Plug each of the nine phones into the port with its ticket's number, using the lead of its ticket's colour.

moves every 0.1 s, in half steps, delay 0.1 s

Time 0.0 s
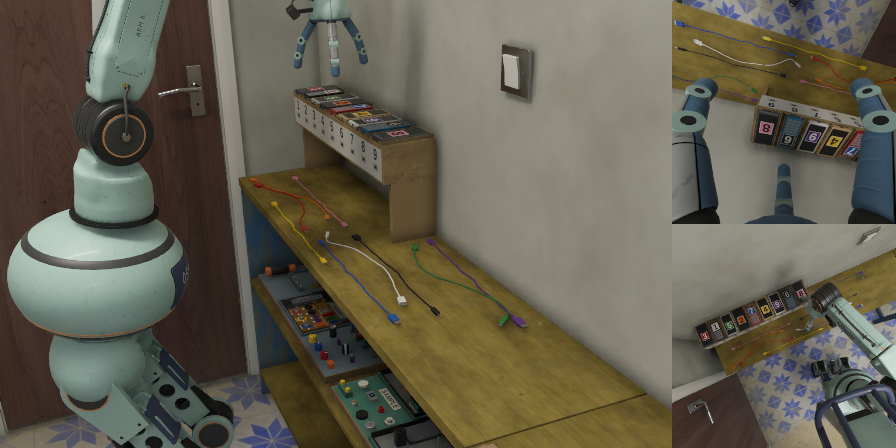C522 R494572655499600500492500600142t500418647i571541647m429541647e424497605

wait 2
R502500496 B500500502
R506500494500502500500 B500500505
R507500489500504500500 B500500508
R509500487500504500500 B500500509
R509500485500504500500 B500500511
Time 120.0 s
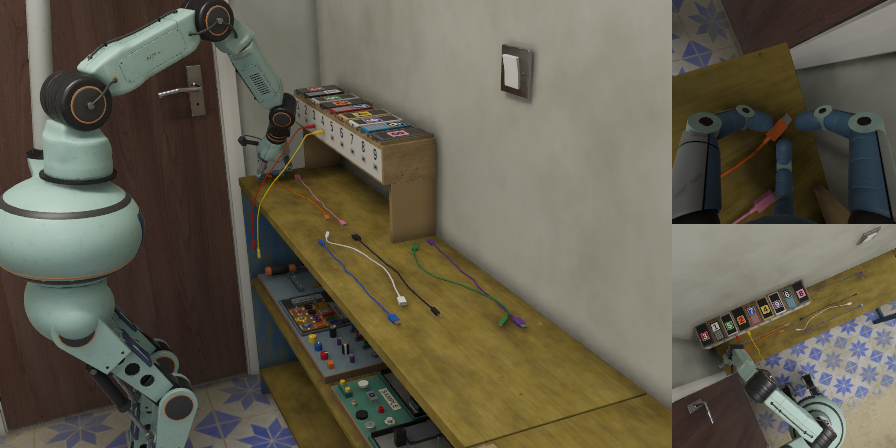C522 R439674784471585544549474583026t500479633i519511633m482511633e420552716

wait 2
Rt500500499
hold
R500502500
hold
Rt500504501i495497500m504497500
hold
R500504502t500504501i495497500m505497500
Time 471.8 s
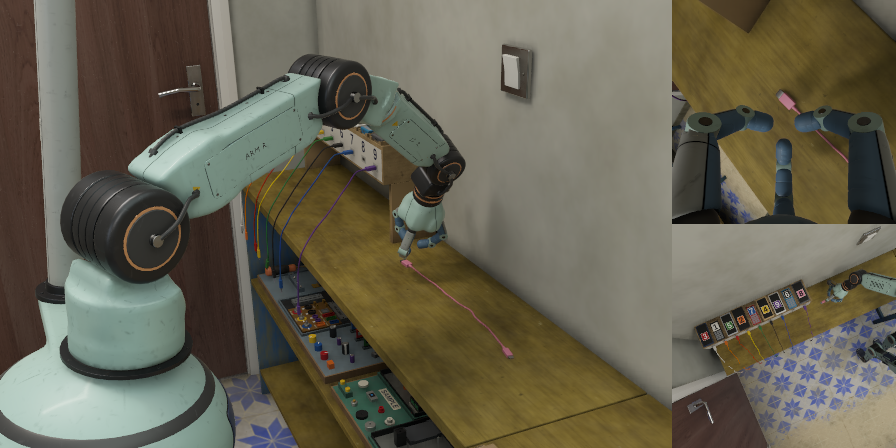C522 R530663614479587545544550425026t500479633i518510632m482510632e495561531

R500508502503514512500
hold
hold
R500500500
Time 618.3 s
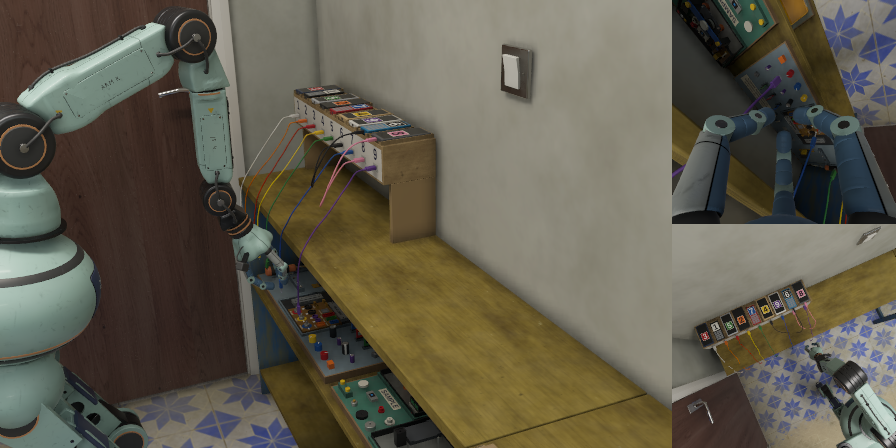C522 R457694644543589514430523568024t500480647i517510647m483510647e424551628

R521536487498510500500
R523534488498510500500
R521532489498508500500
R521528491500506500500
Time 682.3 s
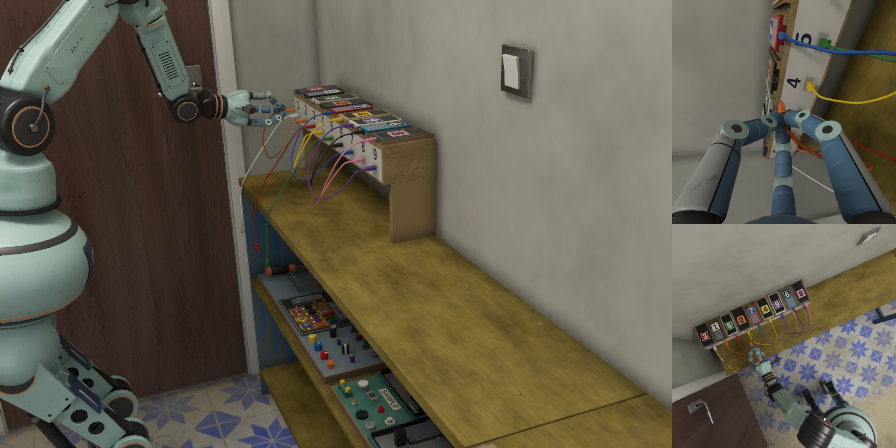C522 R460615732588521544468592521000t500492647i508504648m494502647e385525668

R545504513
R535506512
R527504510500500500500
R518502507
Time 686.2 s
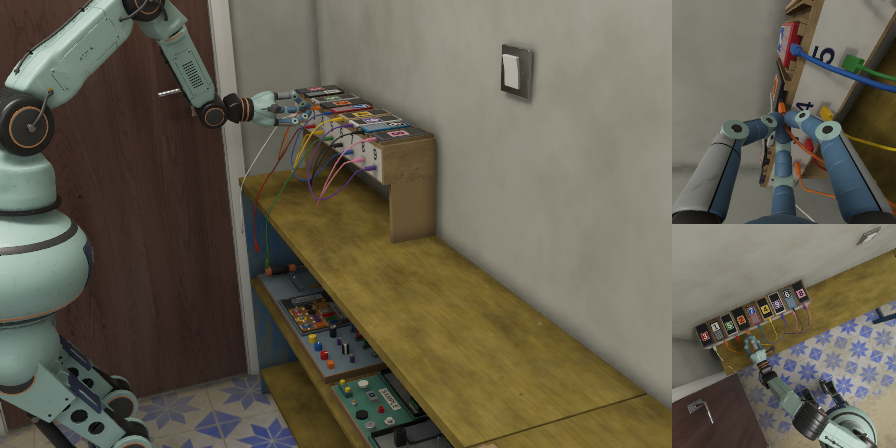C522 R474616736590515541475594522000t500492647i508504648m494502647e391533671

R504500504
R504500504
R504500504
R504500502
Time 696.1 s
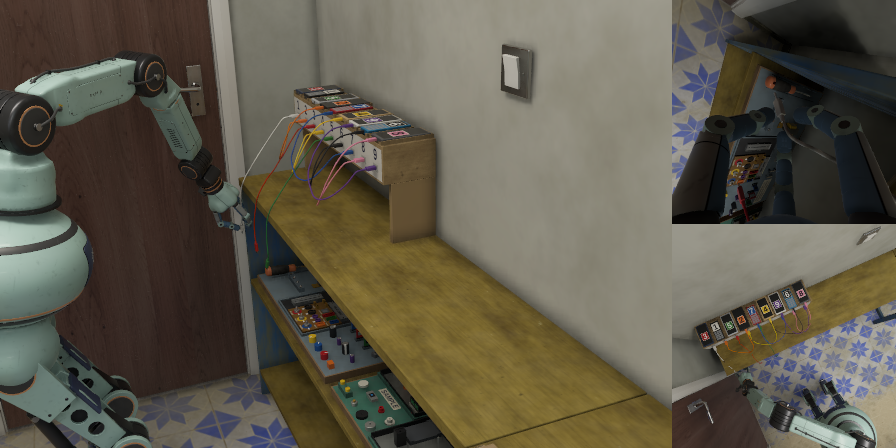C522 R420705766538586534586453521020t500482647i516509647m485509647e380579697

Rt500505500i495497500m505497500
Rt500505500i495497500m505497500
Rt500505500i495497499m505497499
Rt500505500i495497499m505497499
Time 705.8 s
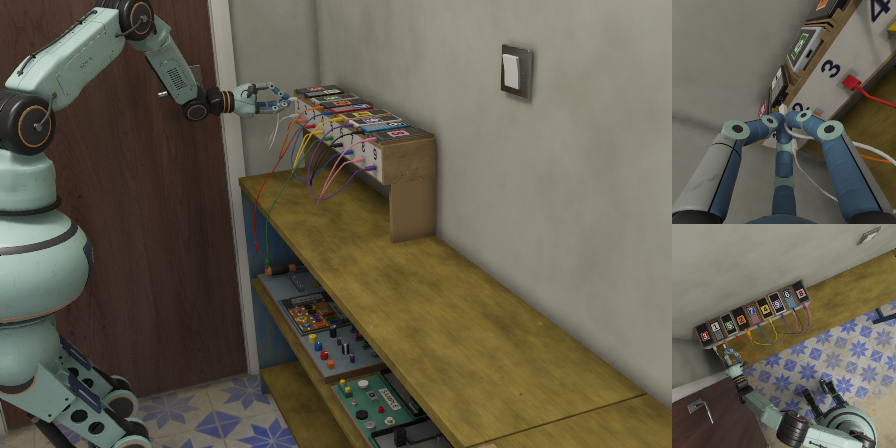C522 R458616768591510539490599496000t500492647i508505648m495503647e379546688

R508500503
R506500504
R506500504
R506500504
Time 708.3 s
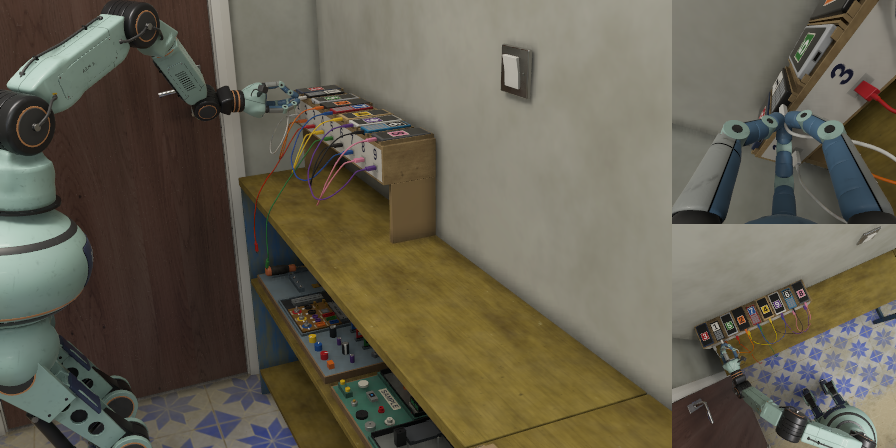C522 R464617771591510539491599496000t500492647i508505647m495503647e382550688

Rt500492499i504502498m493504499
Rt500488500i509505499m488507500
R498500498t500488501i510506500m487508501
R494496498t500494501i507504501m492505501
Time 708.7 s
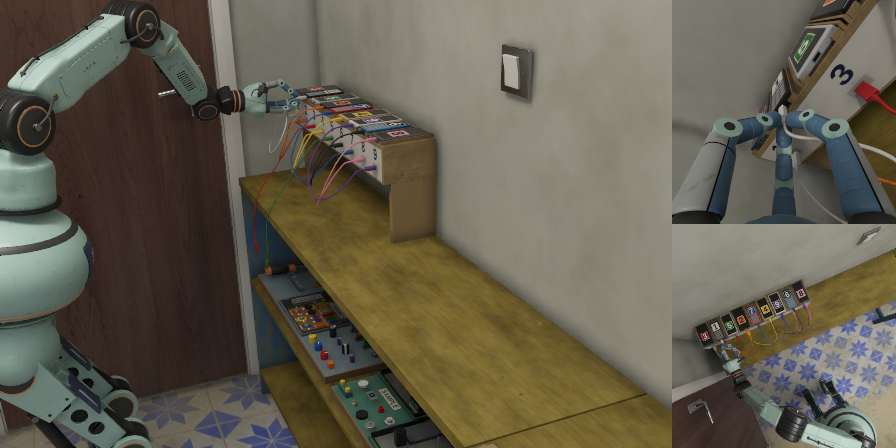C522 R464617771591510539491599496015t500483646i513507646m488507646e382550688

R488486497i503502501m497502501
R480474493
R467462488
R461460485i499500500
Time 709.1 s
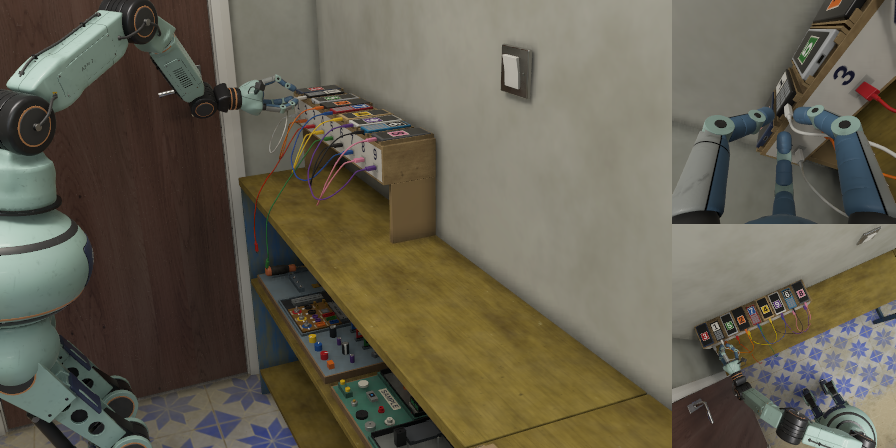C522 R461613770591510539491599496026t500479647i518510647m482511647e379544687

R473474488
hold
hold
hold
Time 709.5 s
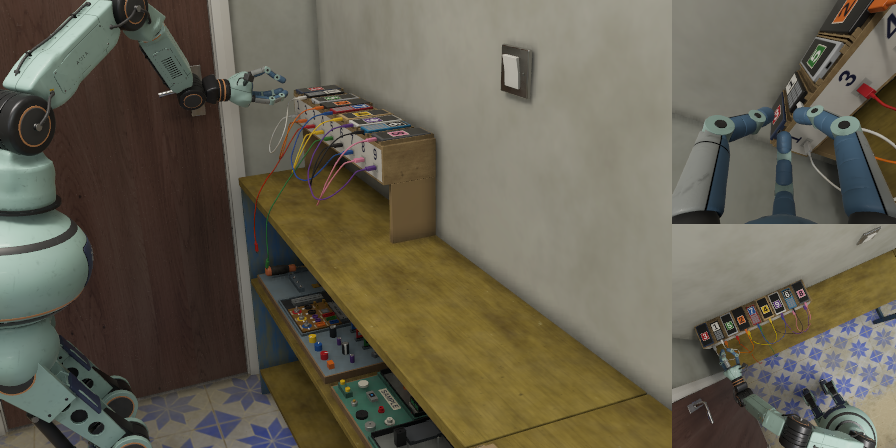C522 R456608768591510539491599496025t500479647i517510647m482510647e377540685

R490500497498500502500
R477498491496500504500
R463498486495498510500
R451500479491498517500
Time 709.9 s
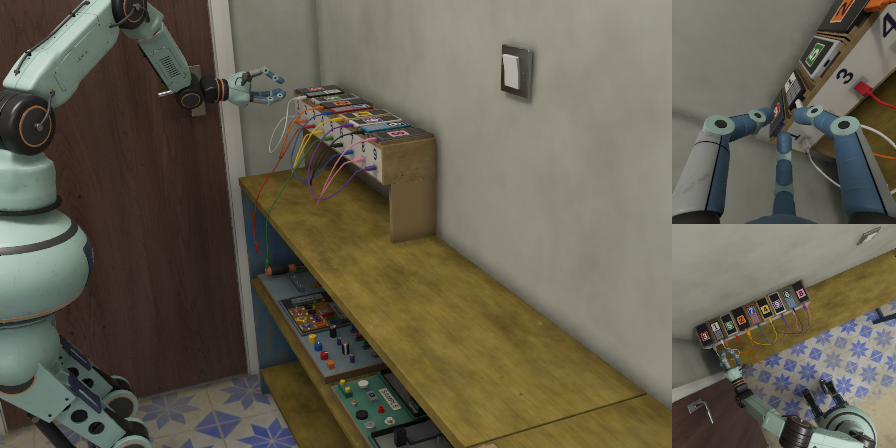C522 R453608767591513539488599494025t500479647i517510647m482510647e375536684

R440502472489498521500
R435506464490500527500
R439514456490502531500
R447520451490504533500
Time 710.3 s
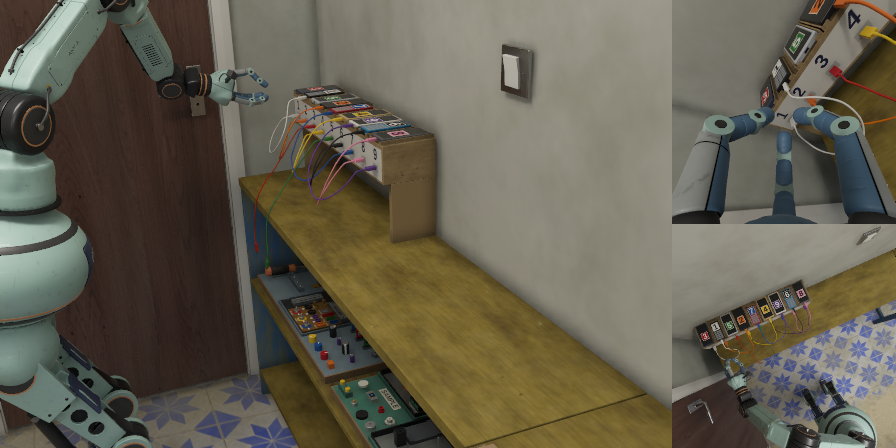C522 R440610760587531539472595487025t500479647i517510647m482510647e369524677

R457526449492506535500
R464530446494508536500
R472534446496510536500
R474534446496510536500
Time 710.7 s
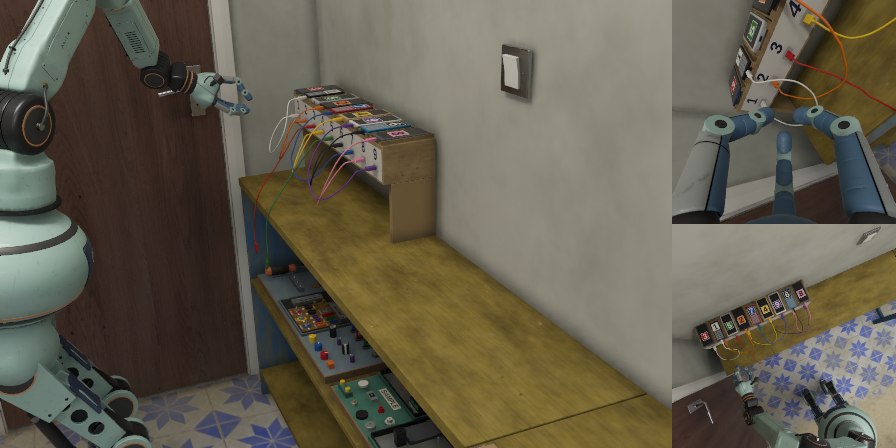C522 R431616748578554533448584485025t500479647i517510647m482510647e367516670

R474534444496510536500
R474534442494510536500
R474534444494508534500
R476534445496508534500
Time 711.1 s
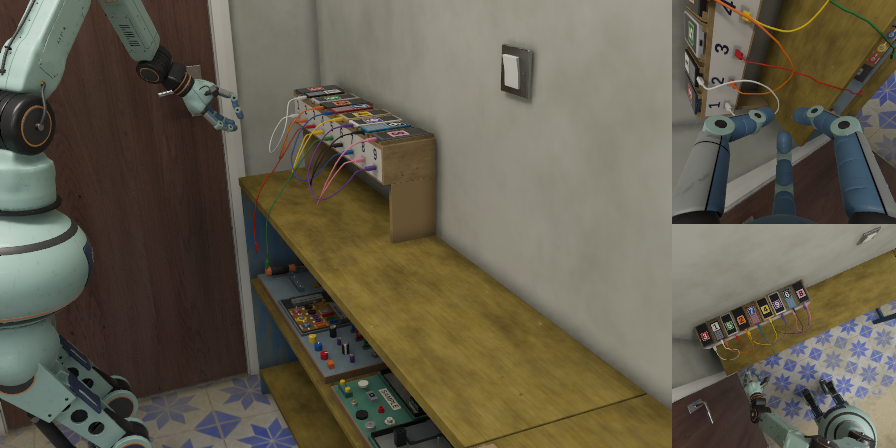C522 R424624736563573526427567487025t500479647i517510647m482510647e368512664

R481534449496512534500
R483536451496514532500
R489536455498516530500
R495538458500518528500
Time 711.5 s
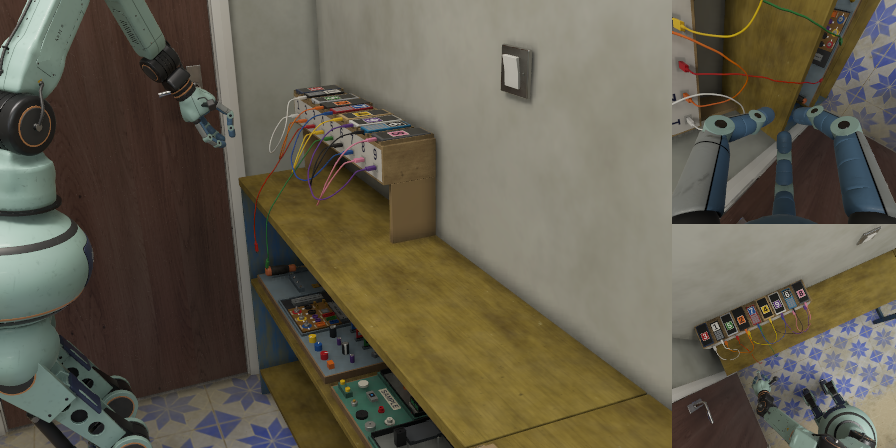C522 R419632725546586520413548494025t500479647i517510647m482510647e370510660

R501538462500522526500
R508540463500524524500
R510540465502526524500
R510540467503528522500
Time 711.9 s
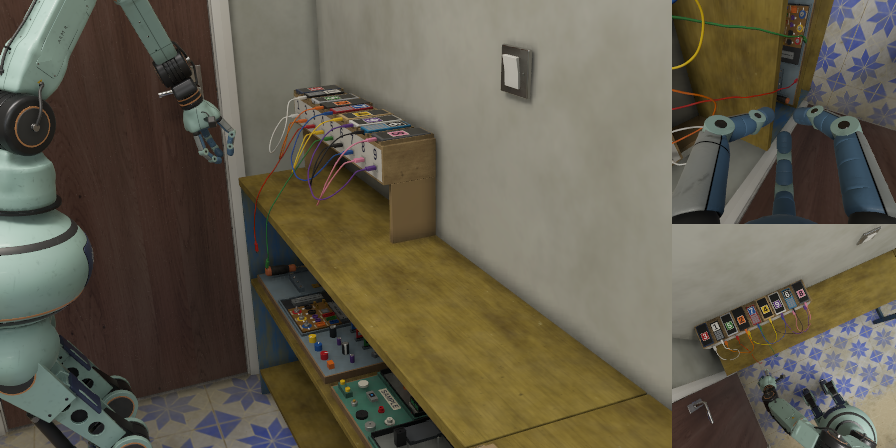C522 R420640716532594514405531509025t500479647i517510647m482510647e376513660

R512540467503530522500
R512540467503530522500
R512540467505528520500
R510542465507528516500
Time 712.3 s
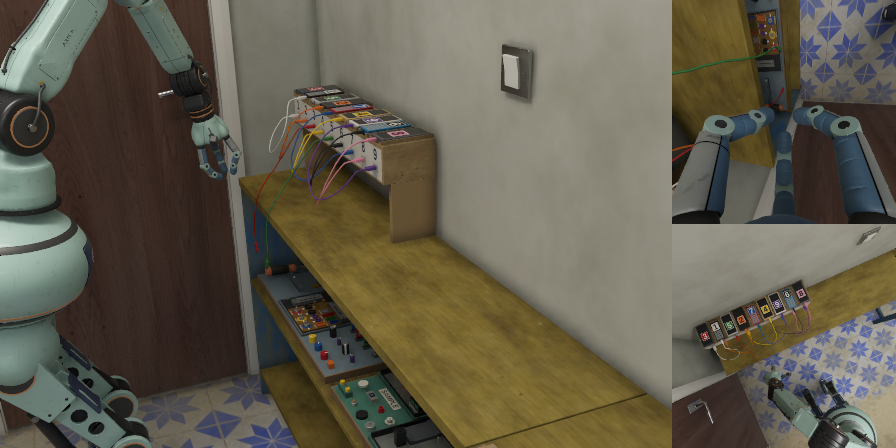C522 R422649709519597512406515531025t500479647i517510647m482510647e382517660

R510542465511524509500
R508542465514520505500
R510542465518518501500
R510540469518514495500
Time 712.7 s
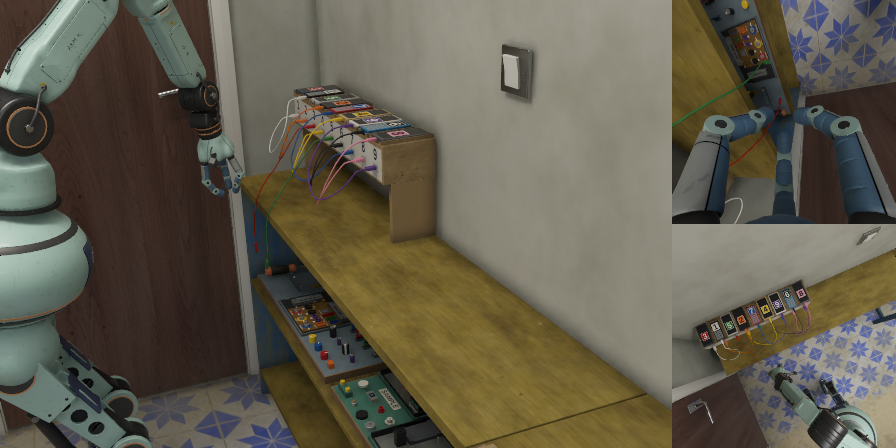C522 R424658702515597518412505548025t500479647i517510647m482510647e389520659

R508540473517512491500
R511540479515514487500
R517542487513516487500
R520544495511516487500
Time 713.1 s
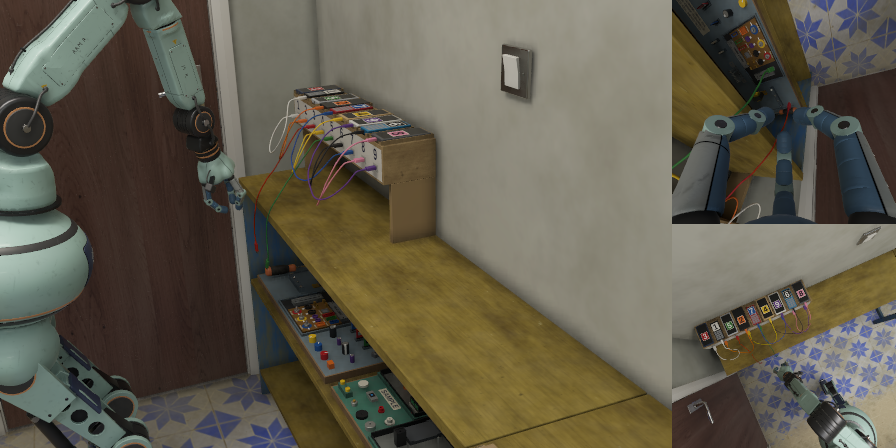C522 R426667697525593527418505557025t500479647i517510647m482510647e394526660

R520548501507516487500
R520554505505514490500
R519556509503510492500
R516558507502508494500
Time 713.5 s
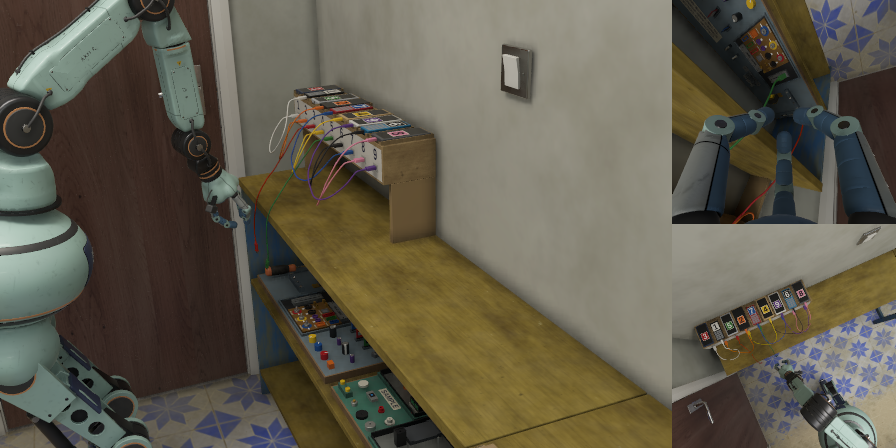C522 R431678697535589529425508566025t500479647i517510647m482510647e400538666

R513550507
R510542505
R506528502
R504518500
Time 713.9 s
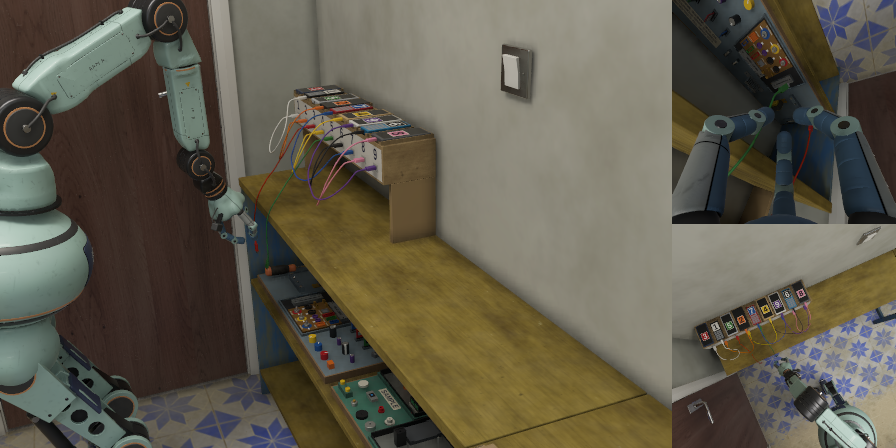C522 R434688699537588528427509568025t500479647i517510647m482510647e403547669

R502508502
hold
R500500500
hold
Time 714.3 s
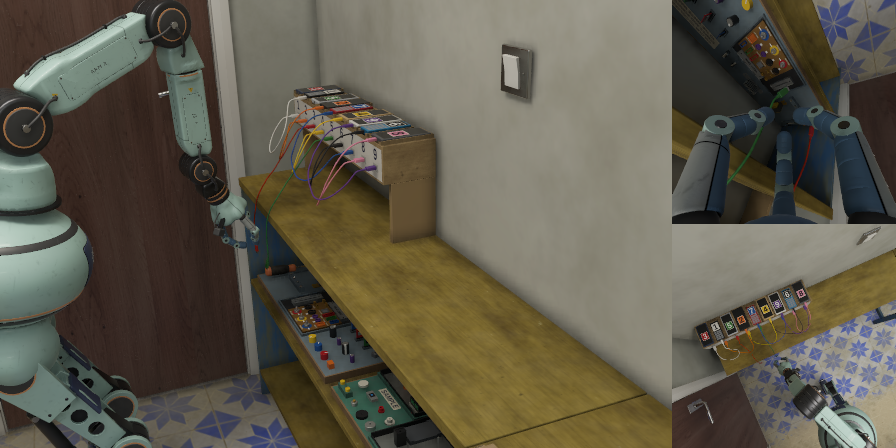C522 R434690699537588528427509568025t500479647i517510647m482510647e403548669

hold
R502506500502498502500
R506514502504496502500
R514524501504494504500
R518532503506490506500
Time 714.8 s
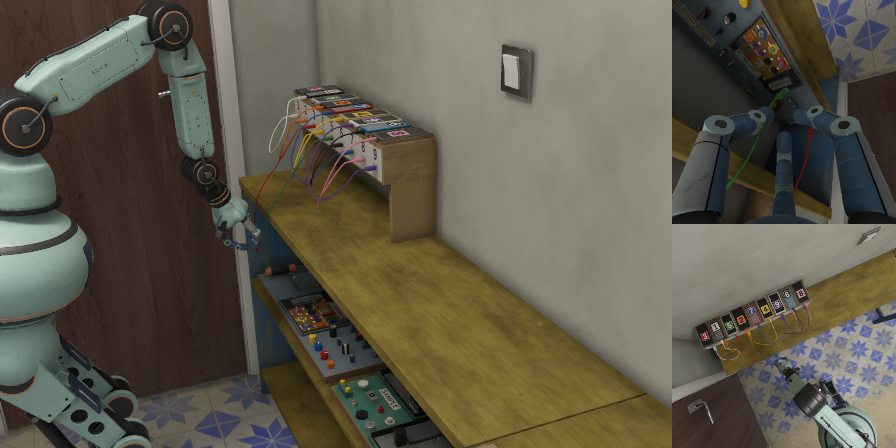C522 R436693699535588531425507566025t500479647i517510647m482510647e406551668

R520538503509488507500
R520540501509490507500
R520536503507492508500
R520528507504492506500
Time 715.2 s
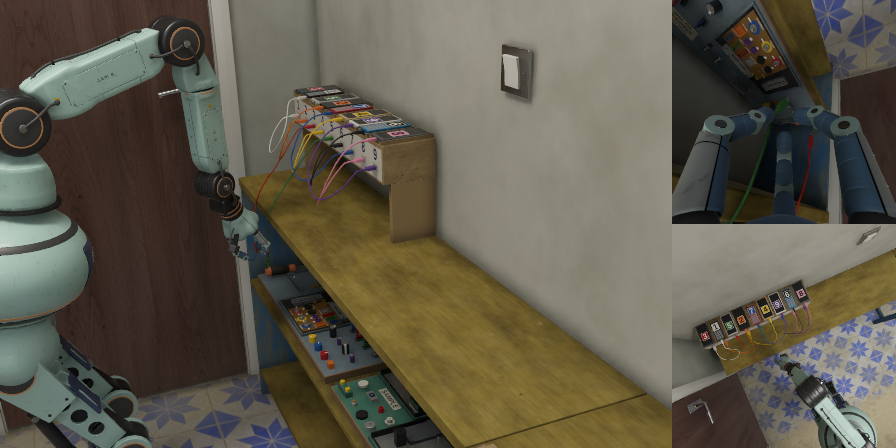C522 R440701700528588538420499560025t500479647i517510647m482510647e412559665

R521518509
R519510509502498500500
R514506507
R510502505
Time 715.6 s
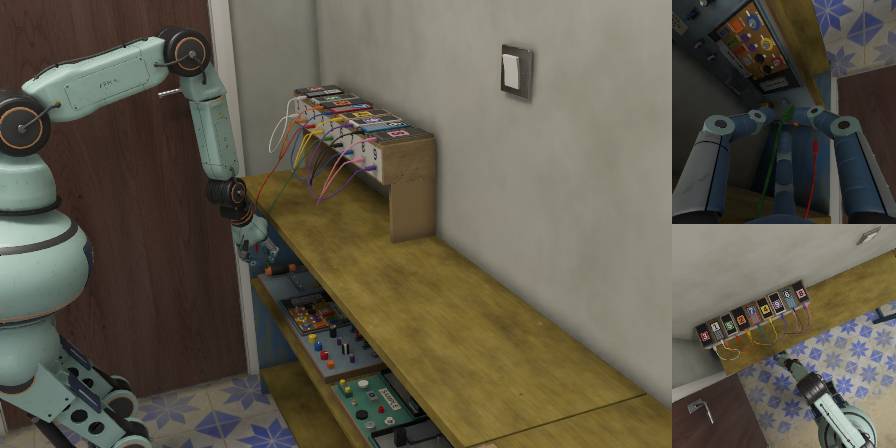C522 R444704702526588540419497558025t500479647i517510647m482510647e414563664

R504500504
hold
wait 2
Rt500506500i496497500m505497500
hold
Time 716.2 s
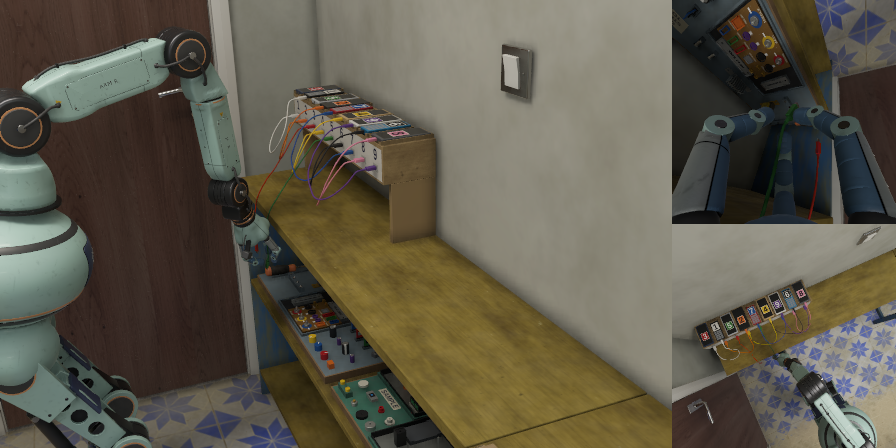C522 R444704702526588540419497558023t500481647i516510647m483510647e414563664

Rt500506500i495497500m505497500
Rt500506500i495497500m505497500
Rt500506500i495497500m505497500
Rt500506500i495497500m505497500
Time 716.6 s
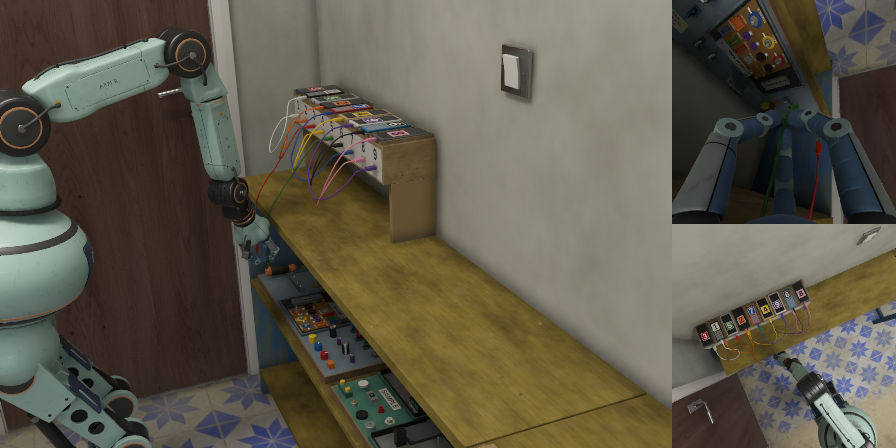C522 R444704702526588540419497558008t500489647i510506647m489506647e414563664

Rt500506500i495497500m506497500
Rt500506499i495497499m506497499
Rt500507499i494497499m506496499
Rt500505498i497498498m504497498
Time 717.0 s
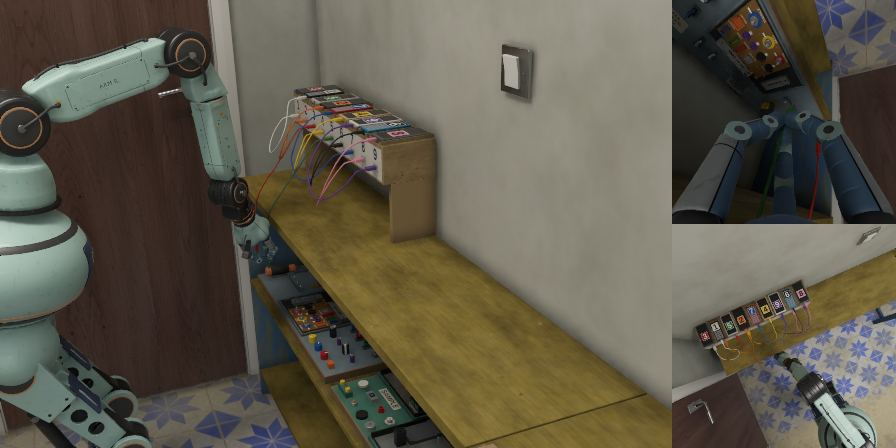C522 R444704702526588540419497558001t500493648i507504648m492505649e414563664

Rt500508496i492495496m509494495
hold
hold
hold
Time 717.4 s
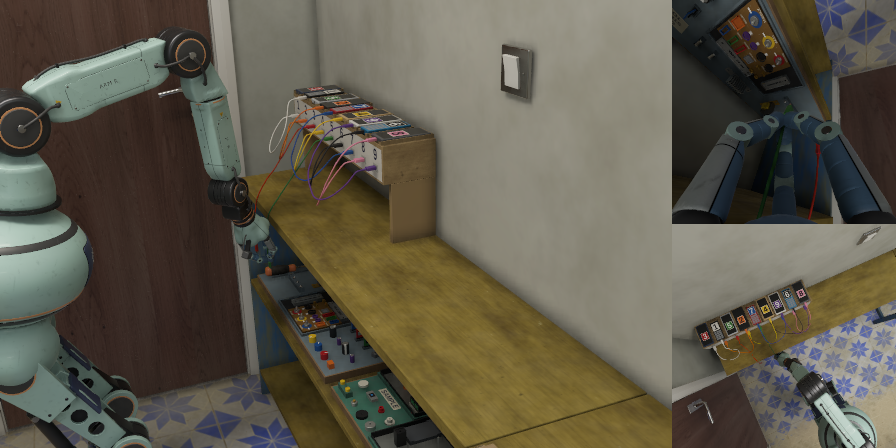C522 R444704702526588540419497558000t500493648i506503648m492505649e414563664

hold
hold
R500498500t500510496i491495495m511493494
R498496500t500510495m512493493
R498492498
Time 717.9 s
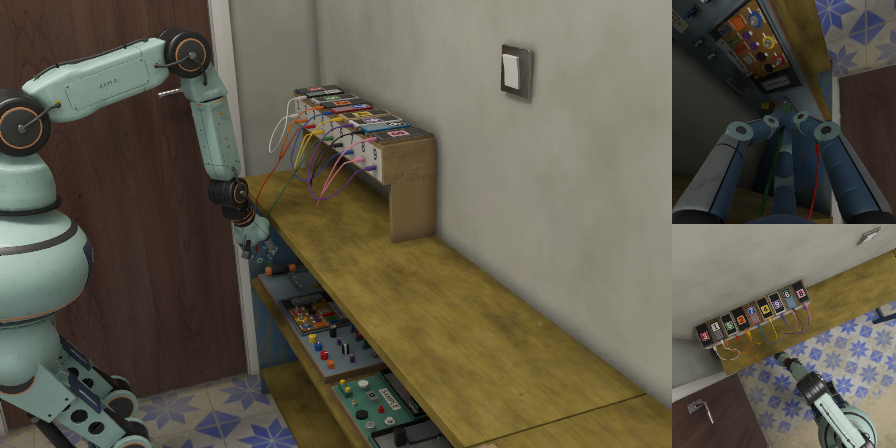C522 R444704702526588540419497558000t500493648i506503648m492505649e414563664

R496488498
R496480496
R494476496
R496482498
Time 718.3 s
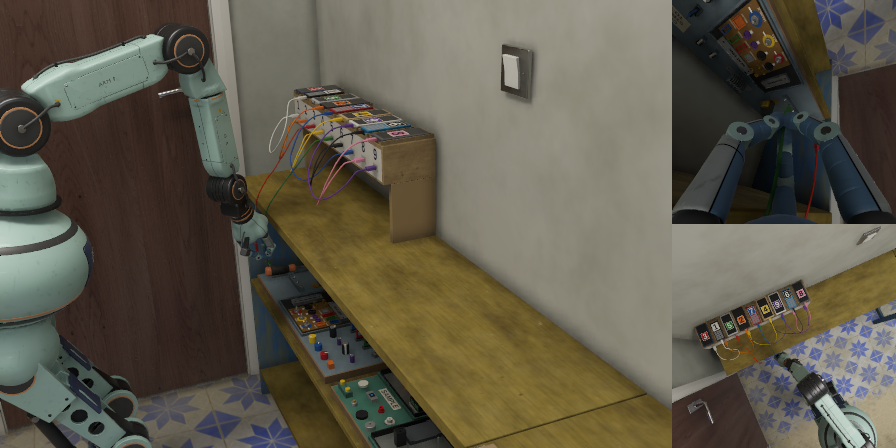C522 R443700702526588540419497558000t500493648i506503647m492505649e413559664

hold
hold
hold
R496492498500504502500
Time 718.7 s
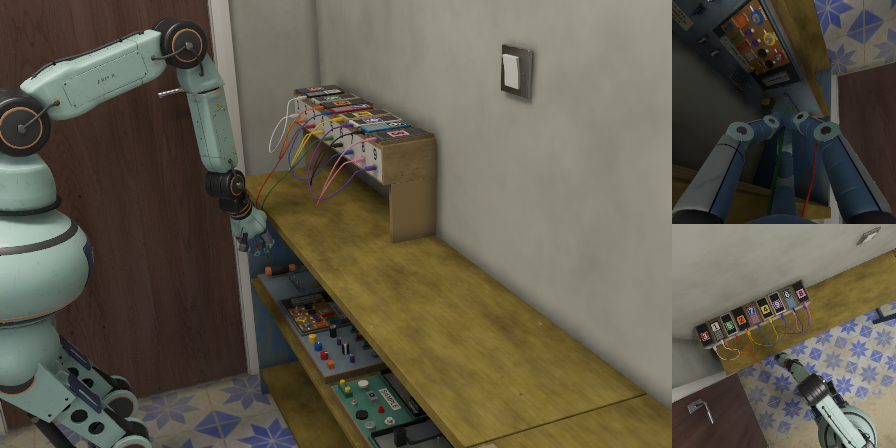C522 R443699701526588540419497558000t500493648i506503647m492505649e412558663

R490482497502508504500
R484468493504512504500
R477456491508516505500
R471444492511522509500
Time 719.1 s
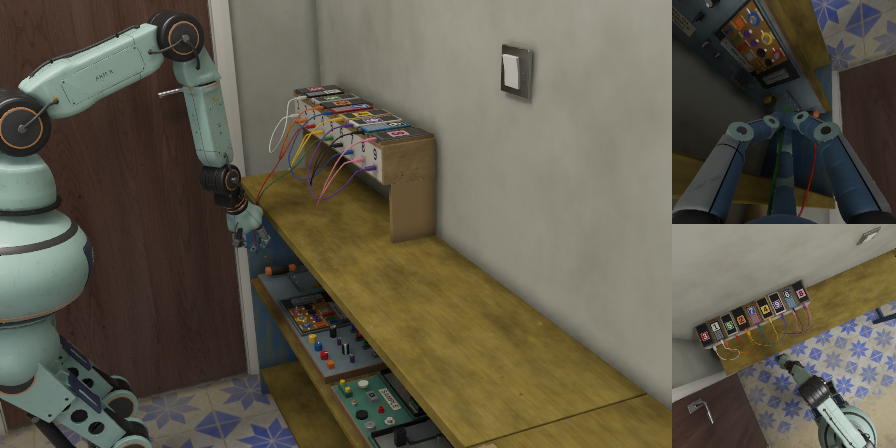C522 R440692700527587541424493565000t500493648i506503647m492505649e410551663

R469436492513528511500
R470434496515530511500
R474438502517530511500
R478444507517530511500
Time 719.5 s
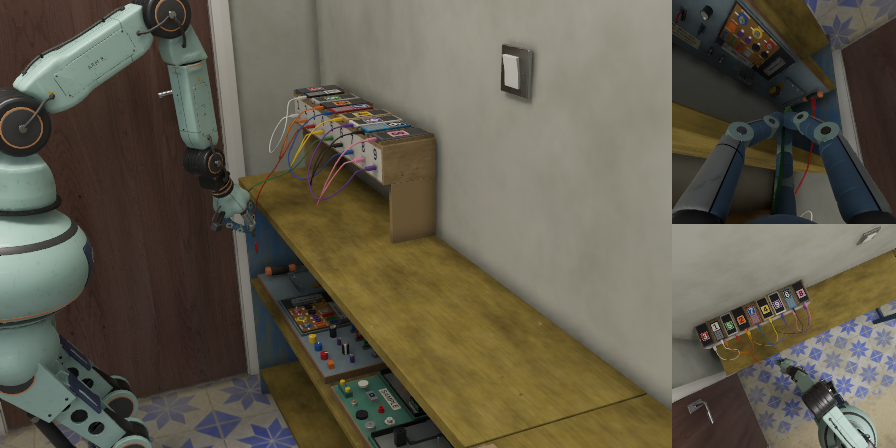C522 R433678699530585544441480578000t500493648i506503647m492505649e405539661

R481448511519530509500
R483452515521530509500
R487454517521530509500
R489456519521528509500
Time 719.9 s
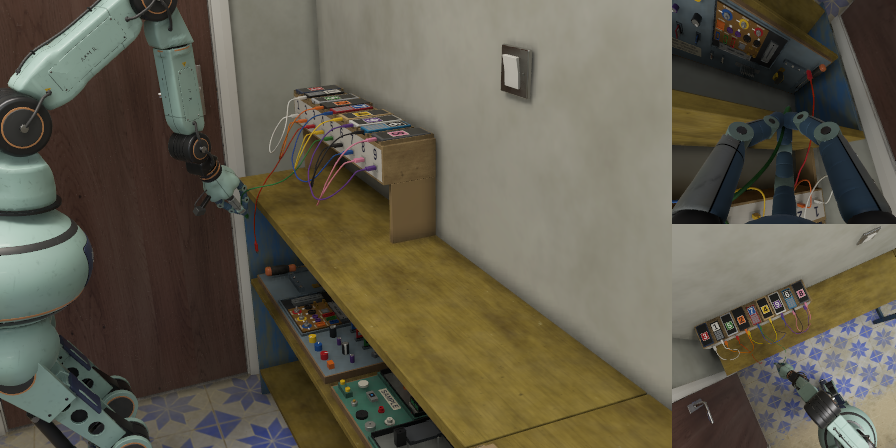C522 R430667703535580549462464585000t500493648i506503647m492505649e399531660

R487456519521528509500
R487456517521530511500
R487454519521530509500
R487456517521530509500
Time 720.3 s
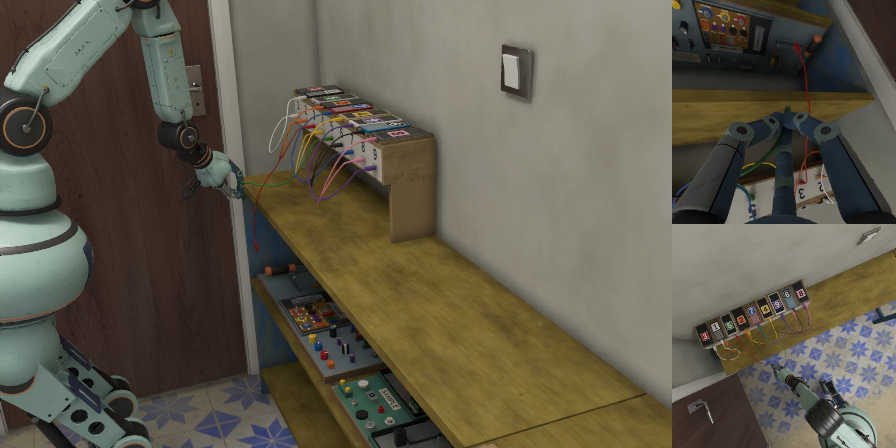C522 R428657707541575552484449585000t500493648i506503647m492505649e392524660

R489456519521528509500
R493458518521526509500
R497460518523526509500
R499462520525526508500
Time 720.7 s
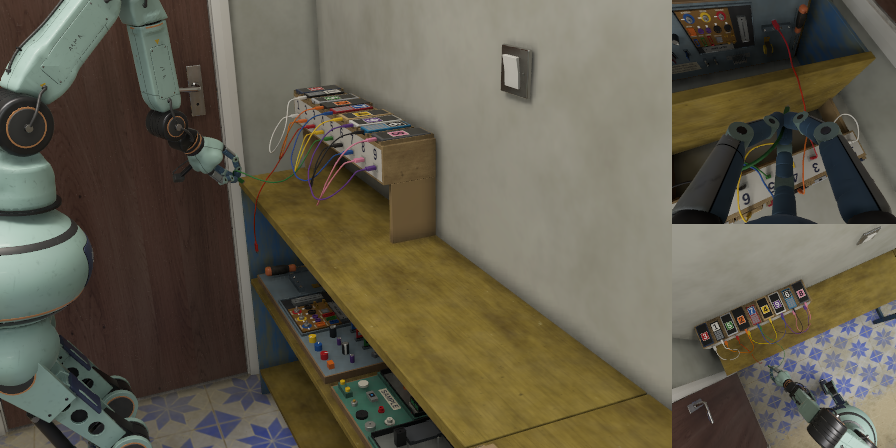C522 R426648711548569554505436577000t500493648i506503647m492505649e386519659

R503462520527524510500
R505462522529524508500
R507466520527524508500
R509466521527524508500
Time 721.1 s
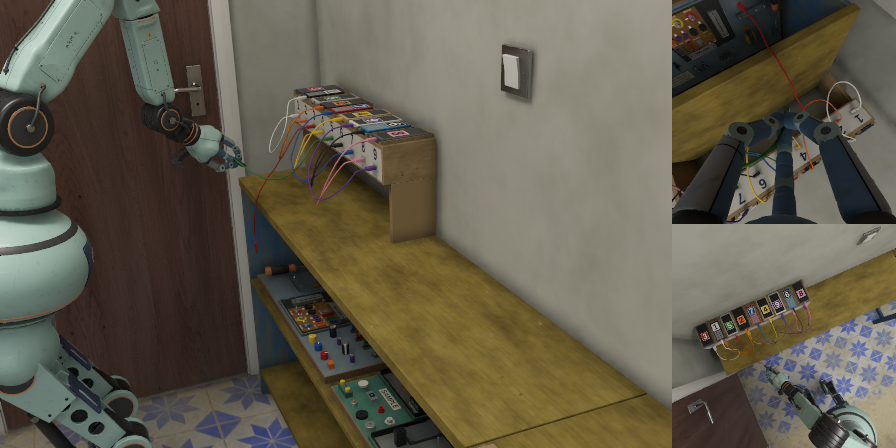C522 R427640715554561558523423560000t500493648i506503647m492505649e383517659

R509464521529522508500
R507464520529522508500
R507466520527524508500
R507466522527524508500
